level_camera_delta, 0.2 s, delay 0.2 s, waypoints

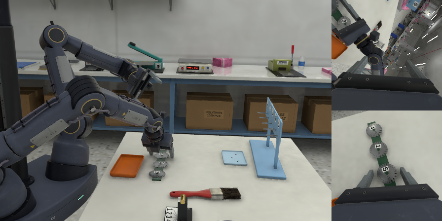R -8 550 1283, 18 81 56, 96 0 -30, 77. L -54 305 1271, 49 29 -82, 51 -86 0, 110. Base. Camera 566, 0 28 96, 100 -2 0

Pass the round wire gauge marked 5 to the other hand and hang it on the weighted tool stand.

R500499500501500501469 L500500500 B500500500
